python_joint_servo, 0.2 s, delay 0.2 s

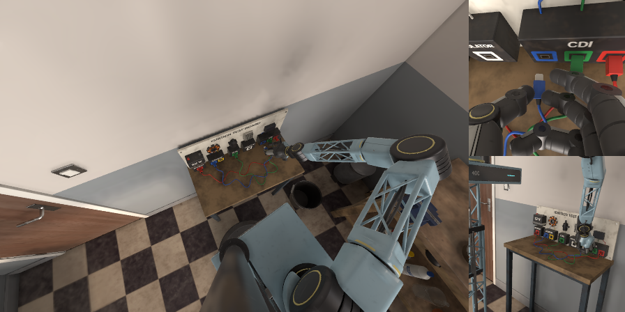R joints -10 85 37 100 -8 -7 31, 466 553 63, -9 61 -79, 97 -11 -20, 9, tips 0 -30 179, 30 12 178, 0 2 171, -30 -25 119. Torso joints 854. Base. Head 56 66. Camera -27 253 1132, 23 34 -91, 83 -56 0
arm.servo_j([-0.178, 1.485, 0.644, 1.747, -0.137, -0.125, 0.545])
arm.gripper.move(0.009)
arm.move_thumb(0.000, -0.030, 0.179)
arm.move_index(0.030, 0.012, 0.178)
arm.move_middle(0.000, 0.002, 0.171)
arm.move_ring(-0.030, -0.025, 0.119)
torso.move(0.854)
base.move(0.000, 0.000, 0.000)
head.move(0.982, 1.153)

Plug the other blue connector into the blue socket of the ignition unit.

arm.servo_j([-0.172, 1.492, 0.651, 1.741, -0.144, -0.117, 0.541])
arm.gripper.move(0.000)
arm.move_thumb(0.000, -0.021, 0.177)
arm.move_index(0.030, 0.010, 0.178)
arm.move_middle(0.000, -0.014, 0.162)
arm.move_ring(-0.030, -0.025, 0.120)
base.move(0.000, 0.000, 0.001)
